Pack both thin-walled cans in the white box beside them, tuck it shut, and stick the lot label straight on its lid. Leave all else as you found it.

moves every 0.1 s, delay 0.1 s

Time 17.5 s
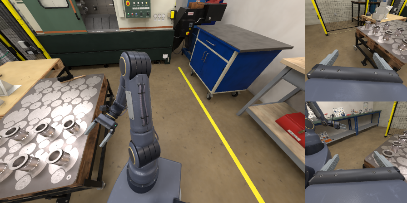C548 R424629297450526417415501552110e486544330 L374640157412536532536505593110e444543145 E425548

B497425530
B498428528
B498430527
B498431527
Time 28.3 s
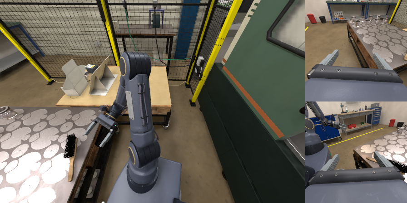C548 R424629297450526417415501552110e486544329 L374640157413536532536505593110e444543144 E425548

B509484517
B505490510
hold
hold
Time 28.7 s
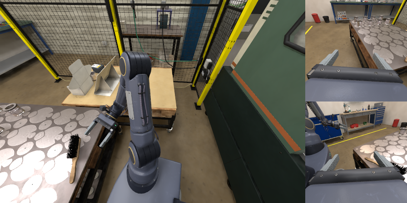C548 R425629297450526417415501552110e486544329 L374640157412536532536505593110e444543144 E425548

hold
hold
hold
B500499500
B502494502
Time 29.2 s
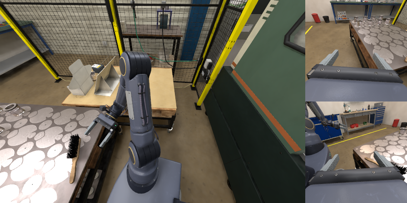C548 R424629297450526417415501552110e486544330 L374640157413536532536505593110e444543145 E425548

B504485505
B507475507
B510465510
B512457512
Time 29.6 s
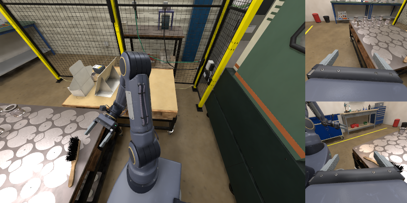C548 R424629298450526417415501552110e486544330 L374640157413536532536505593110e444543145 E425548

B514449515
B516443516
B517439517
B519435519
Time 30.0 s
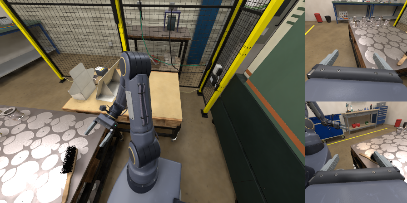C548 R424629298450526417415501552110e486544330 L374640157413536532536505593110e444543145 E425548

B520431521
B520432520
B519432519
B518435518
